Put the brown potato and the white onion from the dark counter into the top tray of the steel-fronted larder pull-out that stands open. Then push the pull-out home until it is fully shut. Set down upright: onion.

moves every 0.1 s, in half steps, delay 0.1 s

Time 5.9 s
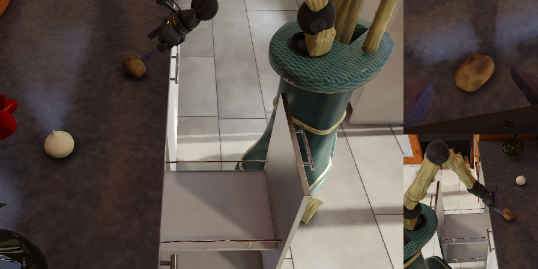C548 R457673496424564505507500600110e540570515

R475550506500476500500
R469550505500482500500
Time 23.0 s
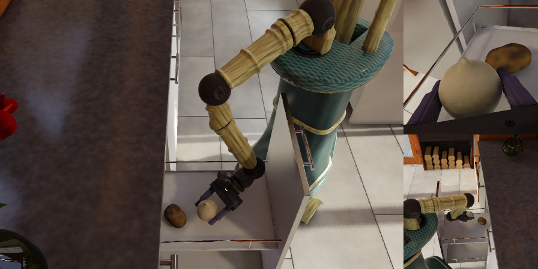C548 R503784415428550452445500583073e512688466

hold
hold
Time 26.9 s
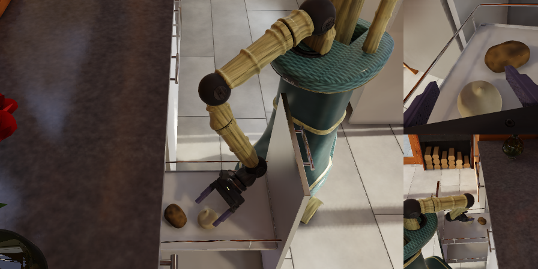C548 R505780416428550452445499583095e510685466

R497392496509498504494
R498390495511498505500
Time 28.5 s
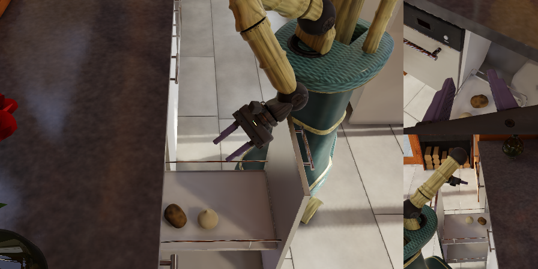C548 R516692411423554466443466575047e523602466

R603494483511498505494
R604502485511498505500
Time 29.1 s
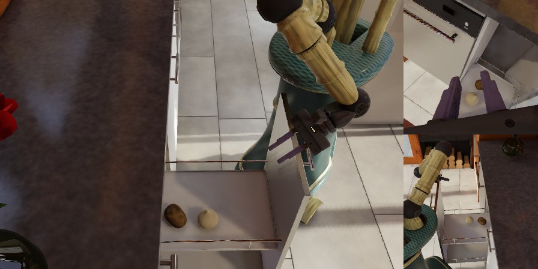C548 R550690405421554472444455570029e545604444

R607506484511498505494e612500456
R606512486511500505500e612506460
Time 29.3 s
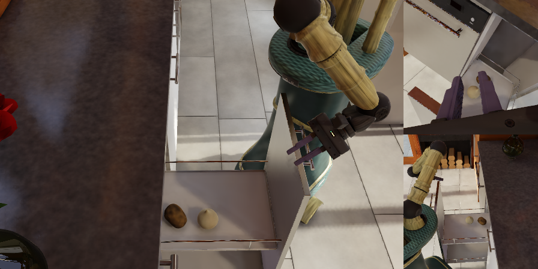C548 R562691403420554473445451567023e556605438

R597526486512500503494e604522463
R578552486508498502500
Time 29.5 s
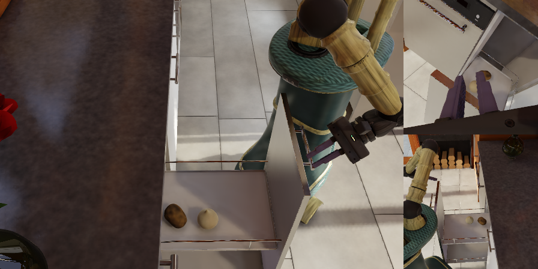C548 R573692401419553475446447565017e568606433

R553580490506498501497
R520596494502500501500
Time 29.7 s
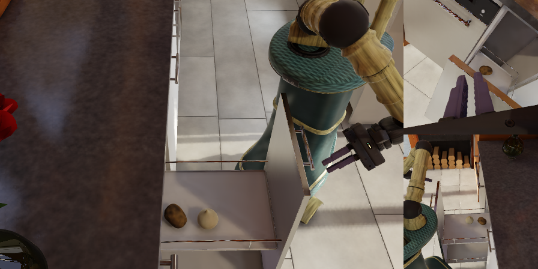C548 R583697400418553477446444563011e577610429

R499604497500500500497
R489606499
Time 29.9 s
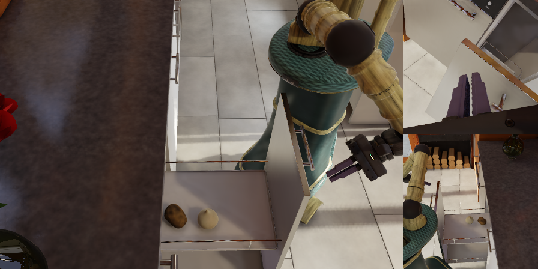C548 R585707399418553478446443562005e581619425

R487608500e499592475
R487606500e500588480
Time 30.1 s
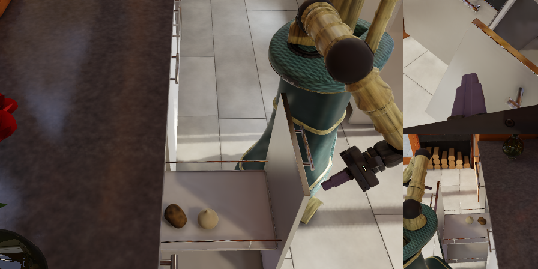C548 R584719399418553478446443562000e583629421

R485604499e502588486
R487598500e507582490
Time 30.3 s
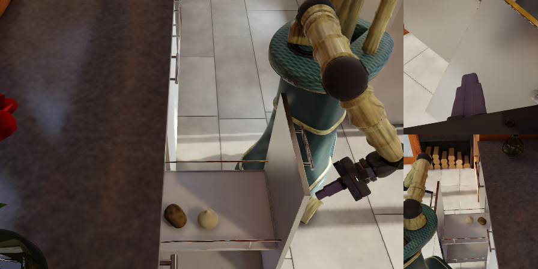C548 R583731399418553478446443562000e583639419

R487588500e507572494
R491564500e504552497
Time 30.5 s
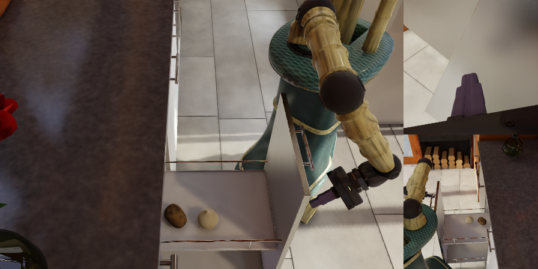C548 R581742399418553478446443562000e583648418

R496542500
R498518499
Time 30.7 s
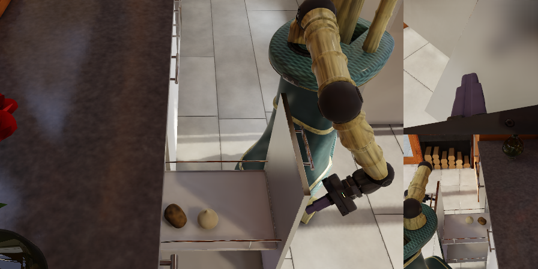C548 R580748399418553477446443562000e584654418

hold
hold
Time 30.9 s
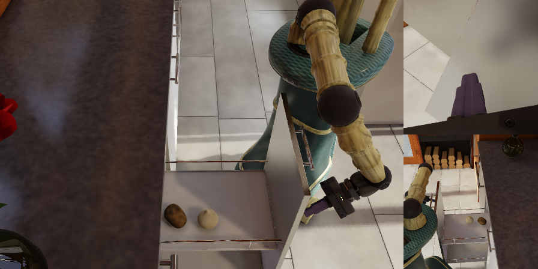C548 R580752399418553477446443562000e584656418

hold
hold
R488500501
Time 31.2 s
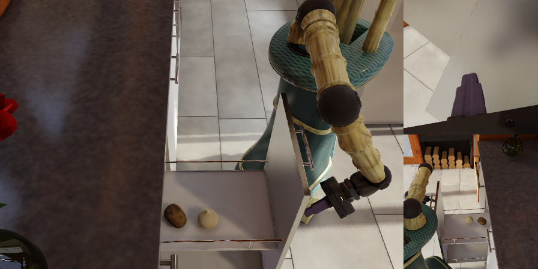C548 R580752399418553477446443562000e584656418

R476500500
R465498499
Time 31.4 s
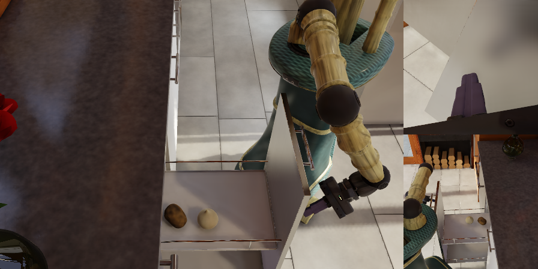C548 R578752399418553477446443562000e583656418

R461498497
R457500497
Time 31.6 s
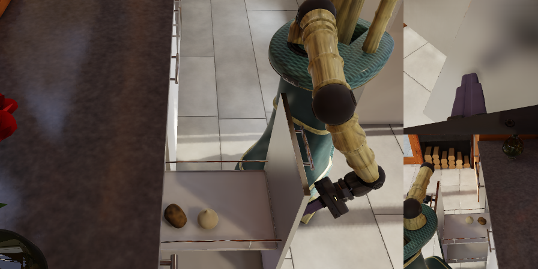C548 R574752398418553477446443562000e581655418

R449500500
R430500498
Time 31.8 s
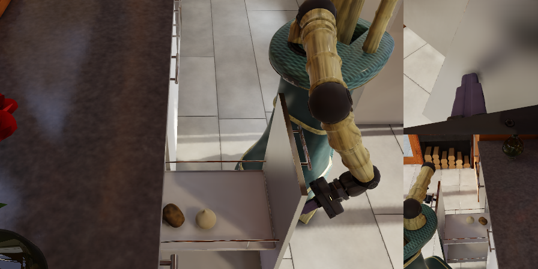C548 R570752398419553477445443562000e578655418

R417500498
R406500497
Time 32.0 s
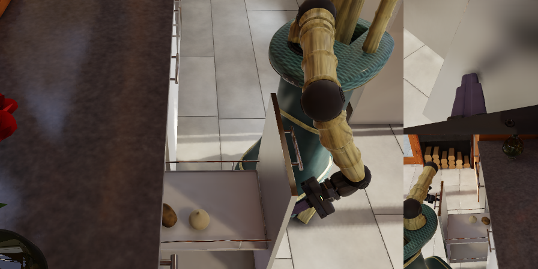C548 R563752398419553477445443562000e574653419

R402500498
R400500497
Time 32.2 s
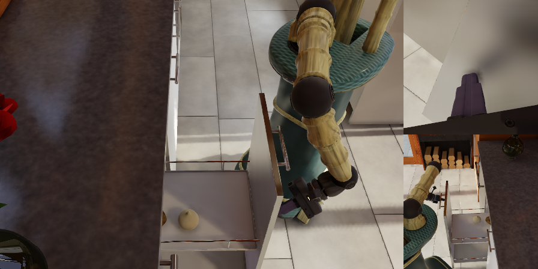C548 R553752398419553477445443562000e567652420

R400500497
R400500497
